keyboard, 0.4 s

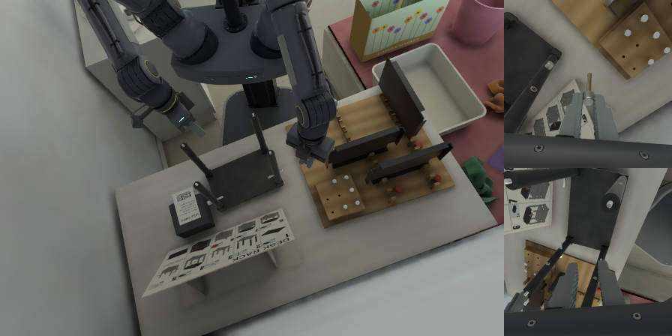R -277 757 405, 30 95 -12, -56 27 79, 22. L 10 840 324, -11 98 -15, 84 1 -54, 12. Base. Camera 1092, -16 93 35, 99 17 0

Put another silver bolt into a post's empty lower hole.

R> d16 r30 w64 k19 q8 j10 L> a62 r53 w53 i3 e15 l3 x12
